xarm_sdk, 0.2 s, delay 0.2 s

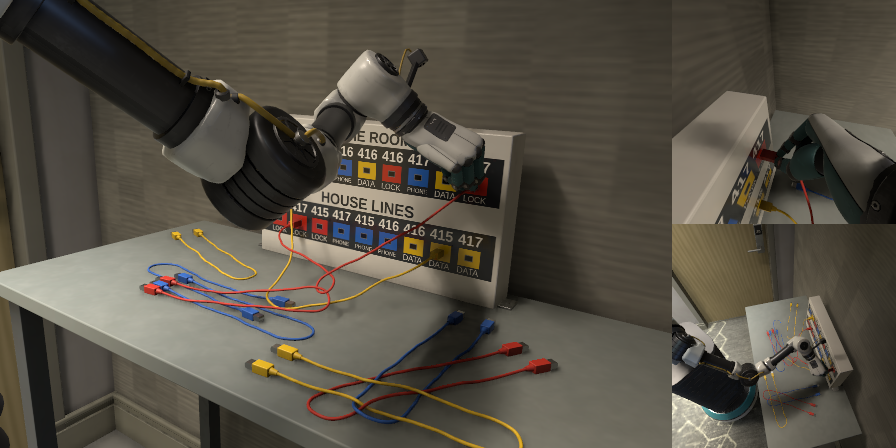R 441 -703 1064, 45 -37 -81, -63 -78 0, 0, tips 14 40 125, 16 55 126, 7 44 69, -10 41 61, -21 40 55. Base. Camera -401 -478 1219, 97 -2 -26, -2 -100 3
arm.set_servo_cartesian([441.0, -702.7, 1063.9, 179.9, -35.8, -38.9])
arm.set_gripper_position(0)
arm.move_thumb(14.4, 39.5, 124.7)
arm.move_index(16.1, 54.7, 126.3)
arm.move_middle(6.6, 44.1, 68.9)
arm.move_ring(-9.6, 40.9, 61.1)
arm.move_little(-21.0, 39.7, 55.3)
base.move(0.0, 0.0, 0.0)

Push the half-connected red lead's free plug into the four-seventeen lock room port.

arm.set_servo_cartesian([439.2, -700.1, 1077.2, 180.0, -35.8, -38.9])
arm.set_gripper_position(133)
arm.move_thumb(15.0, 26.0, 124.8)
arm.move_index(14.8, 67.9, 125.9)
arm.move_middle(6.6, 43.5, 73.4)
arm.move_ring(-9.5, 40.8, 64.4)
arm.move_little(-21.1, 39.1, 58.8)
base.move(-0.2, 0.1, 0.0)
